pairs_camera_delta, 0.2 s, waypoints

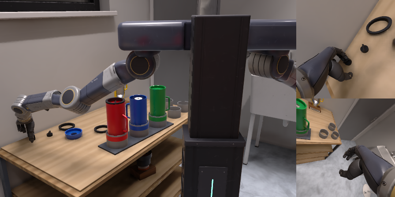R 402 -85 1321, 2 95 31, -22 -30 93, 43, tips 15 17 124, 24 76 125, 6 76 125, -10 40 66, -22 39 59. L -574 189 1310, 1 95 32, 44 28 -85, 50, tips 15 -13 124, 23 -77 125, 6 -79 125, -10 -40 66, -21 -39 60. Base. Camera 615, -1 -95 -31

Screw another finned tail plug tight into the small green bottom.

R: position x=+0 y=+0 z=+0 grip=+1 thumb thumb_x=+0 thumb_y=+0 thumb_z=+0 index index_x=+0 index_y=+0 index_z=+0 middle middle_x=+0 middle_y=+0 middle_z=+0 ring ring_x=+0 ring_y=+0 ring_z=+0 little little_x=+1 little_y=+0 little_z=+0 | L: position x=+0 y=+0 z=+0 rotation rx=+0.0 ry=+0.1 rz=-0.1 grip=-8 thumb thumb_x=+0 thumb_y=-4 thumb_z=+0 index index_x=+0 index_y=+5 index_z=+0 middle middle_x=+0 middle_y=+5 middle_z=+0 ring ring_x=+0 ring_y=+0 ring_z=+0 little little_x=+0 little_y=+0 little_z=+1 | base forward=+0 left=+0 turn_left=+0.0
